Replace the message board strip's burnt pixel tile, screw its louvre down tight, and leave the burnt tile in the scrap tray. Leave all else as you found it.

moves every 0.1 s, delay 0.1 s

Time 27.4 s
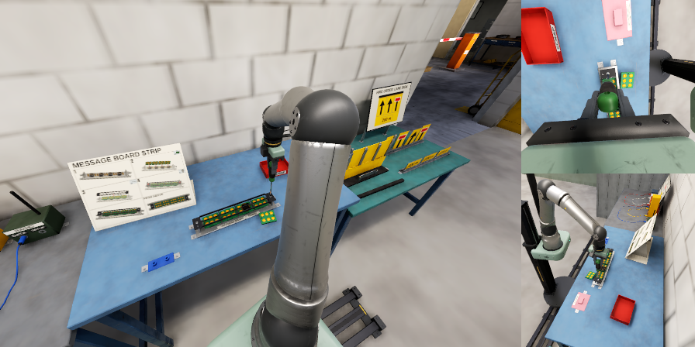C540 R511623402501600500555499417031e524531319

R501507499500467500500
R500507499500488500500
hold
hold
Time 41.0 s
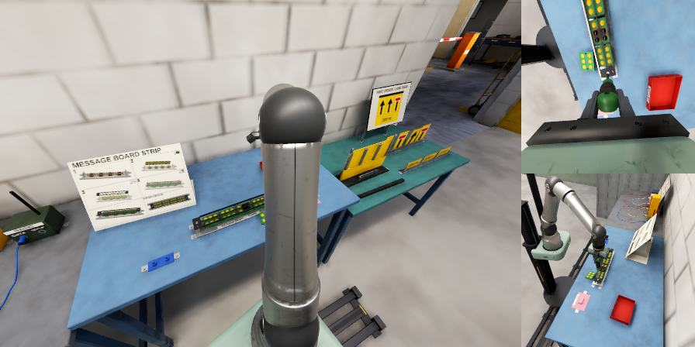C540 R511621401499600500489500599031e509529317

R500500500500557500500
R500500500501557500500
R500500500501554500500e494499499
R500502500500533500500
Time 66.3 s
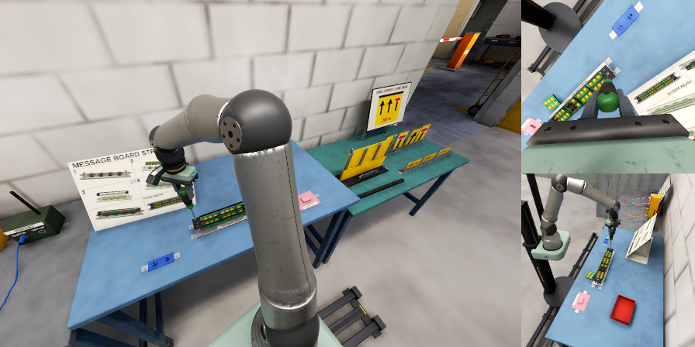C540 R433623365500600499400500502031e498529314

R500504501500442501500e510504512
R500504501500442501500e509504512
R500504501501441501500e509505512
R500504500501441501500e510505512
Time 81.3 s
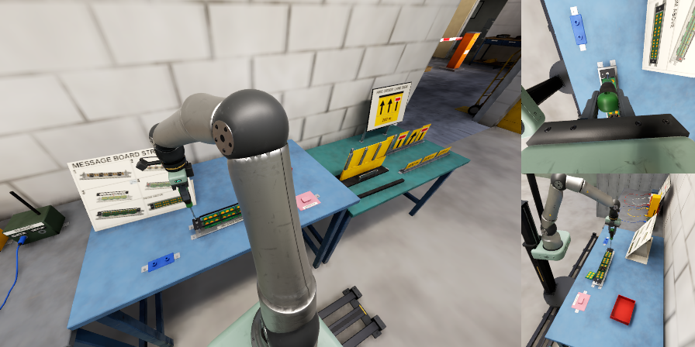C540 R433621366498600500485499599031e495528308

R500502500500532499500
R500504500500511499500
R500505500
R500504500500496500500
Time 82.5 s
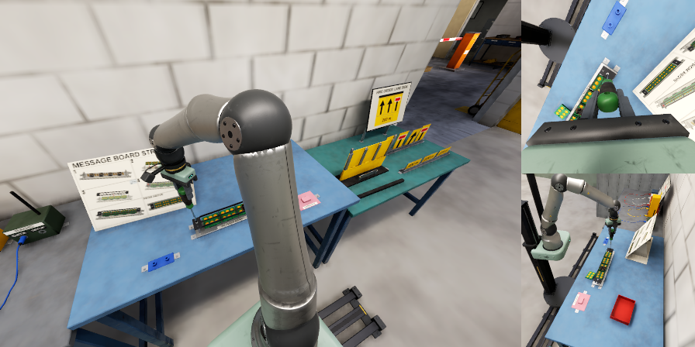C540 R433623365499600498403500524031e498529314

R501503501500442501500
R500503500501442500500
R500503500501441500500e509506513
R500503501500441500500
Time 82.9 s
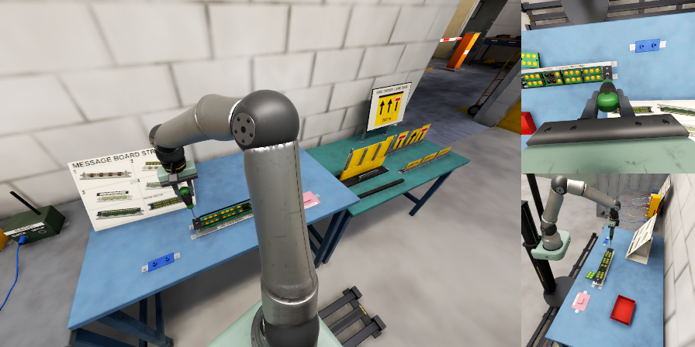C540 R433623365501600498421499439031e502531319

R500503502500442501500
R500503501500442501500
R500503500501442501500e512507515
R500503501501442501500
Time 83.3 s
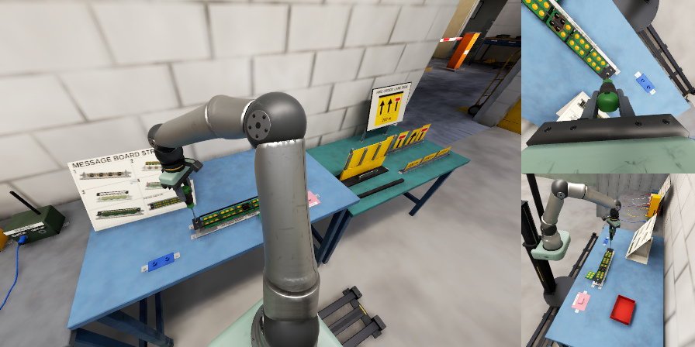C540 R433623365502600499497499400031e506534325

R500503501500442501500
R500503501500441501500
R499503501500441501500e514514520
R500503501500441501500
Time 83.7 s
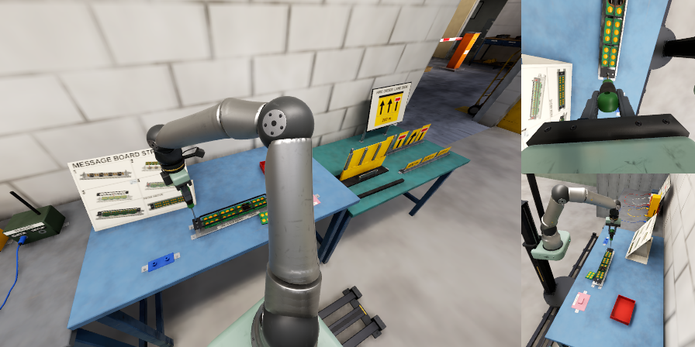C540 R433623366502600500576498434031e511538332

R500503501500441501500
R500503500500446501500e514517521
R500503501500467501500
R500503501499488501500
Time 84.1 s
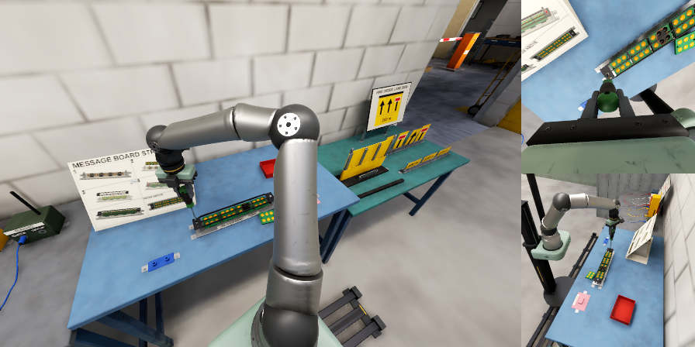C540 R433623365501600501600499501031e517544339

hold
hold
R500498500
R500494500500504500500
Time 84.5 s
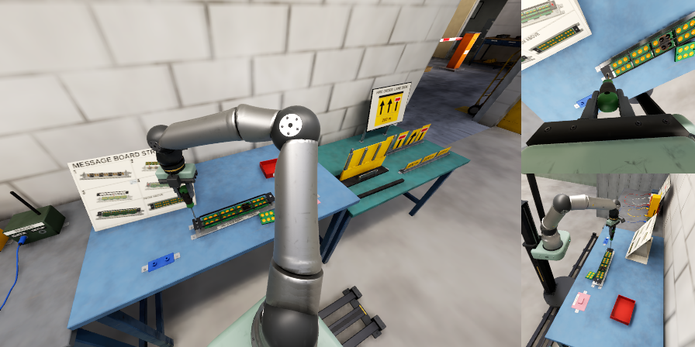C540 R433623366501600501600499503031e517544339

R500494500500524500500
R500497500500546500500
R500499500500556500500
R500500500501557500500e488487482
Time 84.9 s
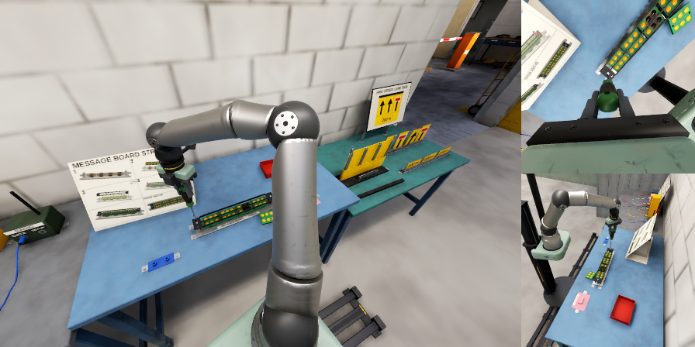C540 R433621366501600500584499446031e513539332

R500500500501557500500
R500500500500557500500
R500499500500557500500
R500499500500557500500
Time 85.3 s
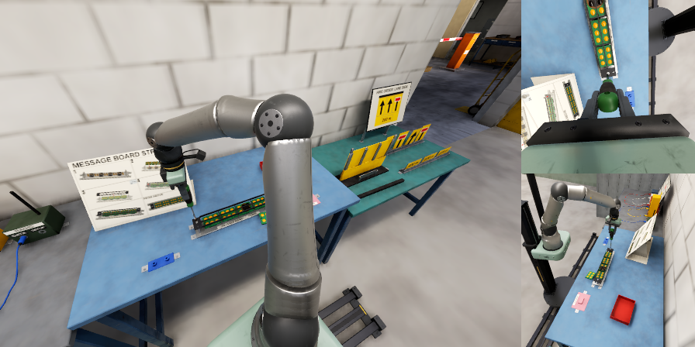C540 R433621366501600499512499401031e507534324

R500499500500557500500e491494488
R500500500500558500500
R500500500500557500500
R499499499500557500500
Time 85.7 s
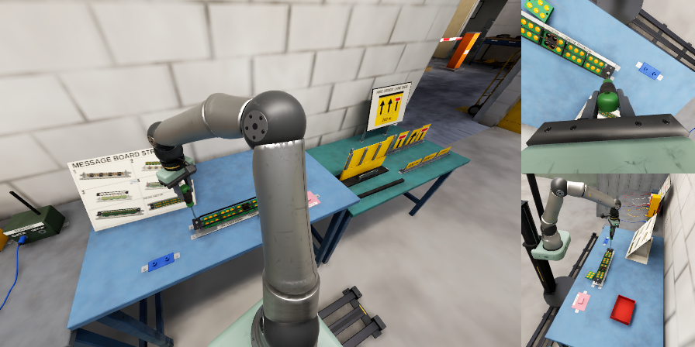C540 R433621365500600499431499428031e503531318

R500500500500558500500
R501500501500557500500e494497492
R500500500500557500500
R500500500500557500500
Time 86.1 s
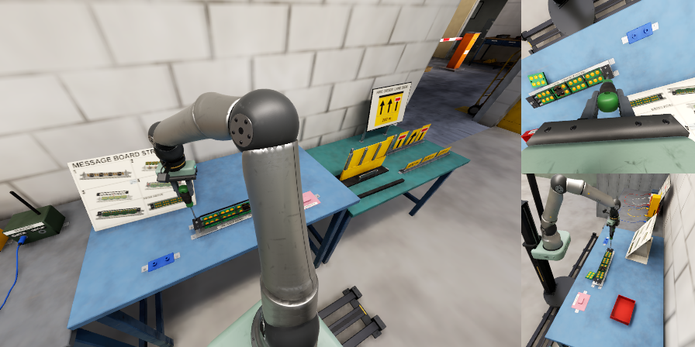C540 R433621366499600499400499508031e499529314

R500500500500557500500
R500499500500558500500
R500499500500558500500
R500500500500557500500e496498494
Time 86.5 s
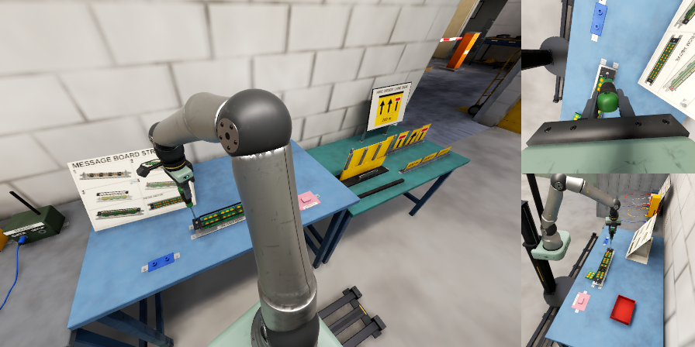C540 R433621366498600500444500583031e496528310

R500500500500557500500
R500500500500554500500
R500502500501533500500
R500504501
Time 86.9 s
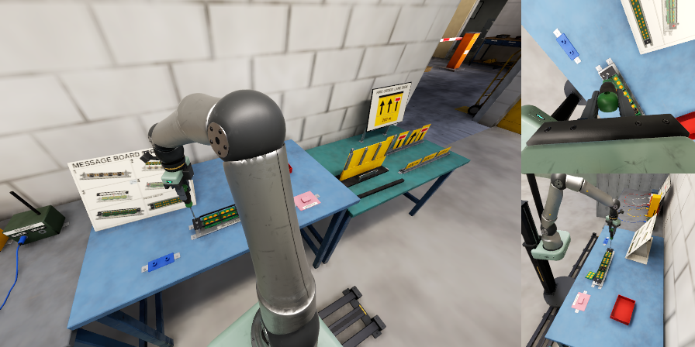C540 R433622366499600501513499599031e494527308

R500505500500501500500
R500505500500496500500
R500503500500476500500
R500502501500454500500
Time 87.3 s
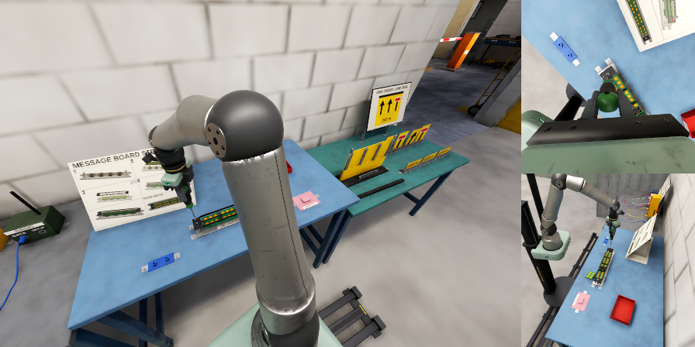C540 R433623366499600501498499600031e494528309

R500502500500444500500e508503509
R500502500500442500500
R501502501500441500500
R500502501500441500500
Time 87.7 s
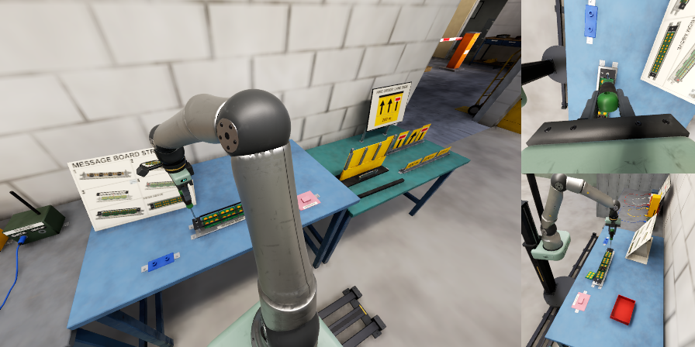C540 R433622365499600499422499563031e497529312

R500502500500442500500
R500502500501442500500e509503511
R500502500501441501500
R501502501500441501500
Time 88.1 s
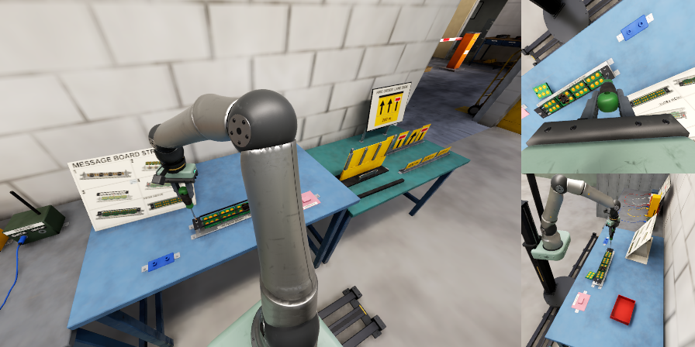C540 R433623365500600498402499480031e501530317

R500502501500441500500
R500502501501442500500
R500502501500442500500e511507515
R500502501500441500500
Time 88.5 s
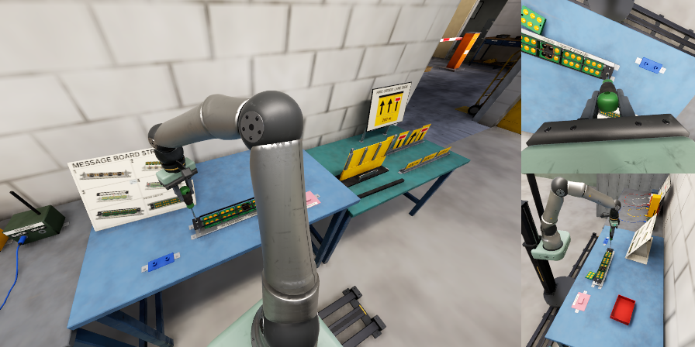C540 R433623366501600498454499411031e504532322

R500502501500441501500
R500502500500442501500e513508515
R500502500500442501500
R500502501500442501500
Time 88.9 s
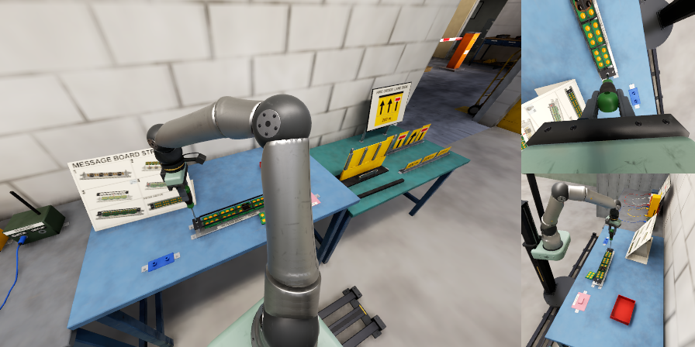C540 R433623365502600499540498408031e509536328

R500502500500441501500e514513519
R500502500500441501500
R500502500500442501500e515517521
R500502500500446500500
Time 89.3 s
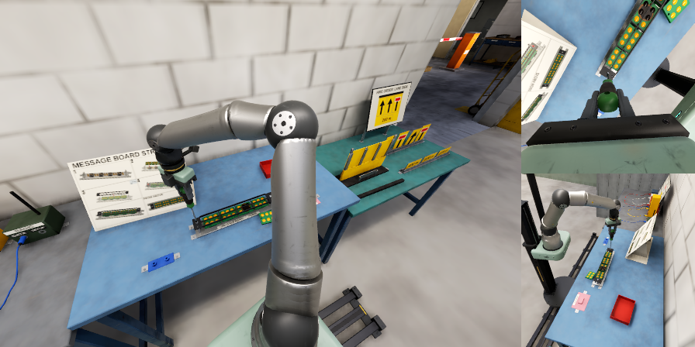C540 R433623366501600501596499473031e515542337

R500502501500466500500
hold
hold
hold
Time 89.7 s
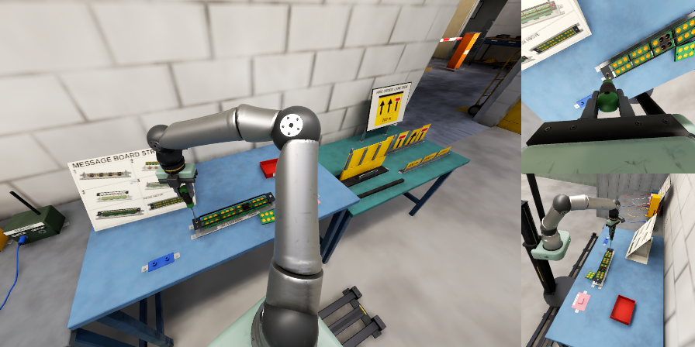C540 R433623366501600501600499503031e517545339

R500499500500487500507
R500496500500474500500
R500494500500470500500
R499493500500474500500e504510510
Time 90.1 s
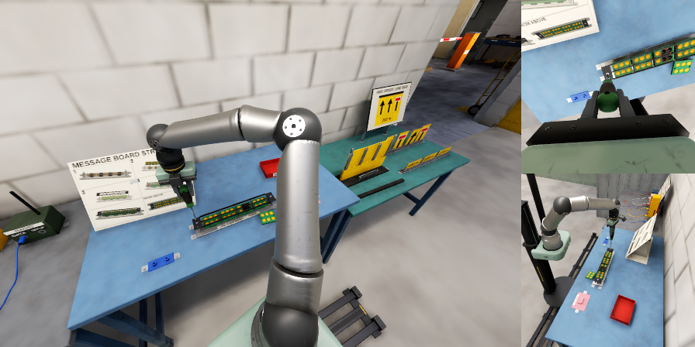C540 R433621366501600502594499533032e519547342

R493491502501494497500
R486493504504515493500
R477505504509531489500
R471517506513542487500e437504496
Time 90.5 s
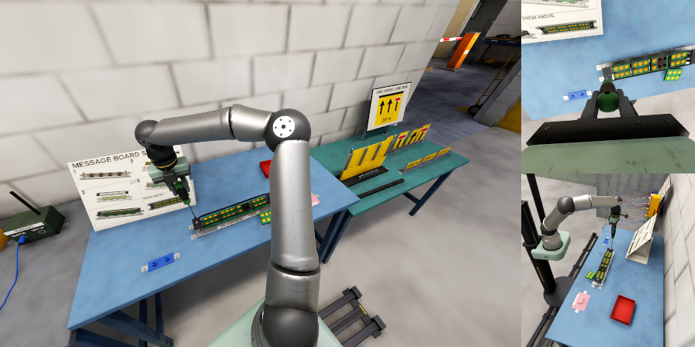C540 R427620367512599507598487518032e506547341

R468522507517546488500e433513498
R468523507520545489500e432519496
R468522507523544490500e433525493
R468523507526543491500e433532490
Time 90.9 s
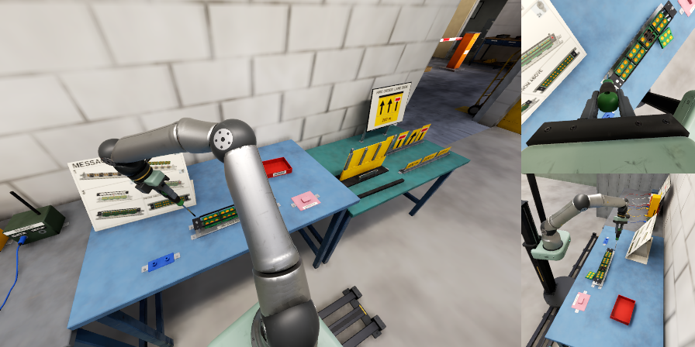C540 R413630370538591517581476447032e477555340

R469523507528539493500e437537487
R472522506528534494500e444540486
R482523503519522496500
R491525500509510499500
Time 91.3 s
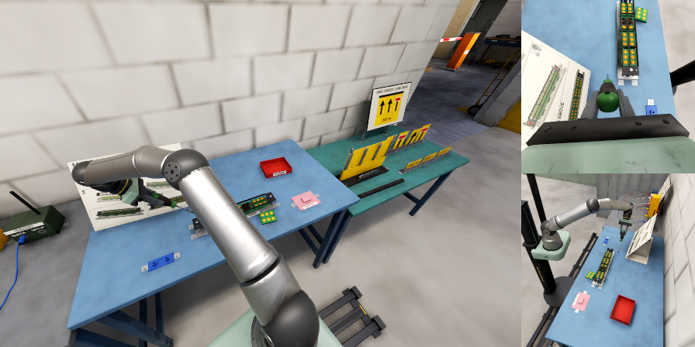C540 R402640372556579525544498410032e454571335

R489525497
R481527492500500501500
R478530489499500502507
R479531490498500503500
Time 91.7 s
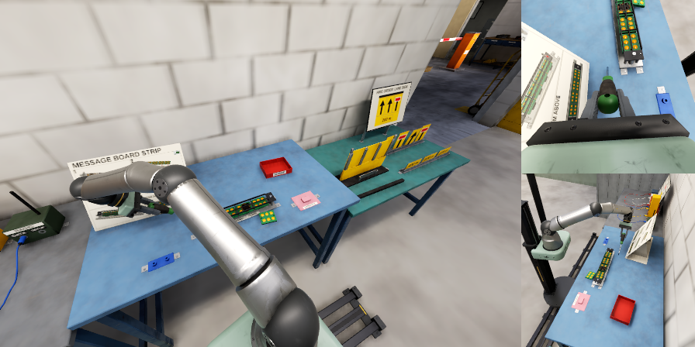C540 R395651370556578526541500409032e446580333

R482534492498500503500
R485535493499500503500
R489532495
R492527497499499502500
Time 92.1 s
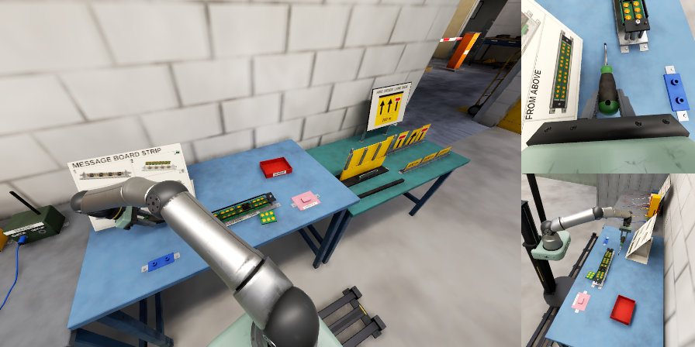C540 R388666367554581524541500409032e440591331

R495523498
R498518499e499512503
R499510499500500501500
R499503500500500501518
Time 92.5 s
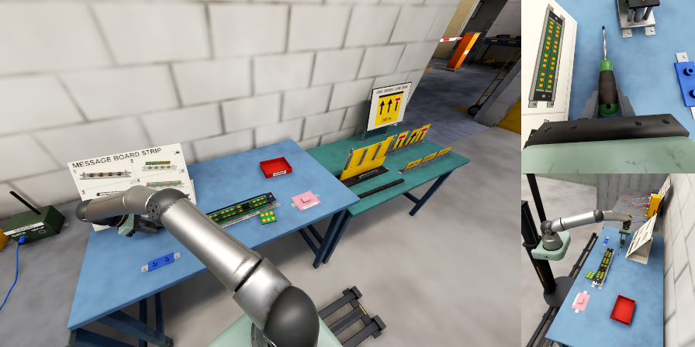C540 R387674366553581524542500409032e439596332

hold
R500500500
hold
hold
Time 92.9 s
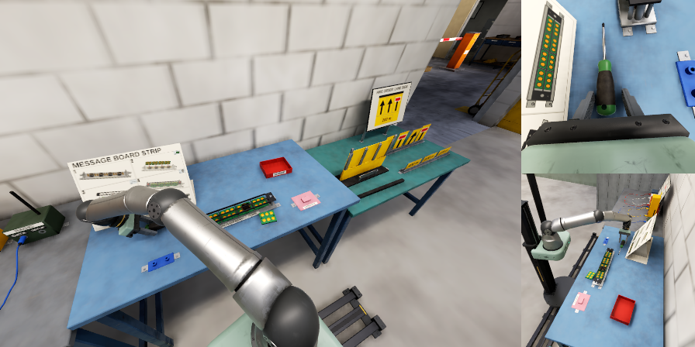C540 R386674366552582524542500409050e439596332

hold
R500485500
R501468500
R506458501499501501500
R513457503499501502522
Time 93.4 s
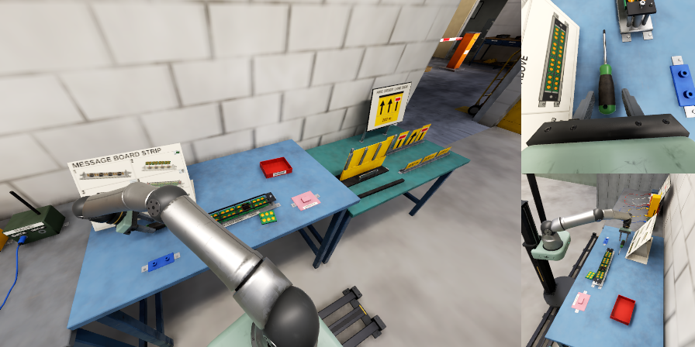C540 R387665366552582524542500409050e441588332

R527470507498500505500
R541486509496500508500e550456525
R549496510495500509500e556460525
R550500510495500509500e556464519
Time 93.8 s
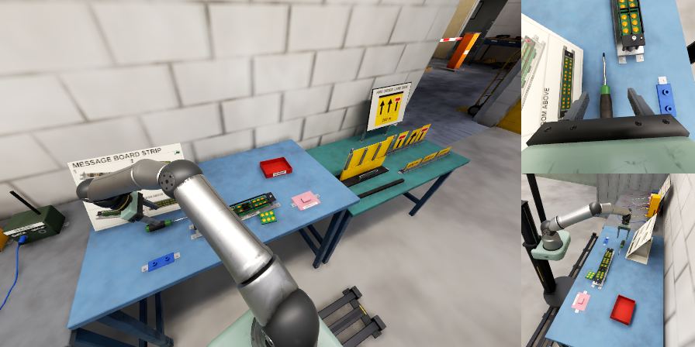C540 R401654369544588520541500409072e461569340

R549502509495500509500e554469514
R549502510495500509500e553473510
R549501510496500509500e553476506
R549501510496501509500
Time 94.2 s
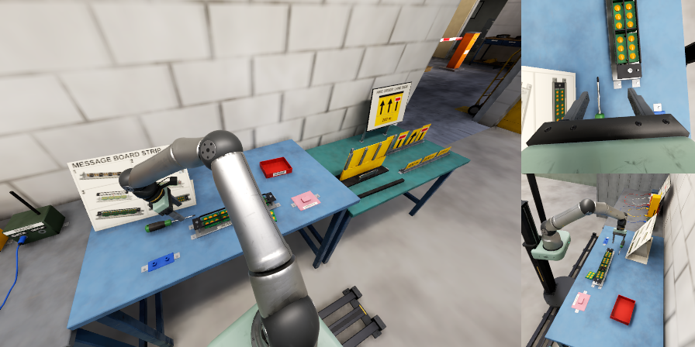C540 R423654373531594514542500409072e485556345

R549501510495501509500
R549501510495500509500
R550501511495500509500
R549501510495500509500e551490495
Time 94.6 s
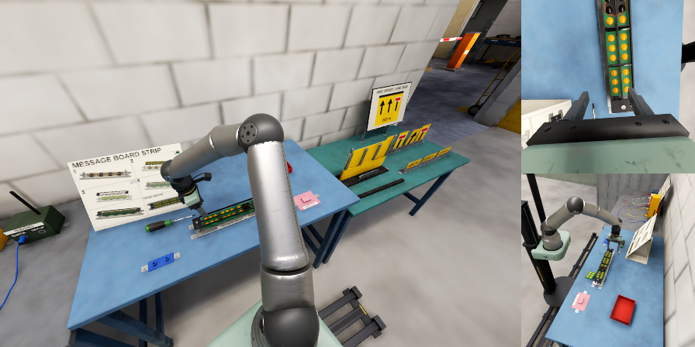C540 R445655378517598508541500409072e508548343

R549501510496500509500e551494494
R547501510496500509500
R540501508496500507500
R530501506497500505500
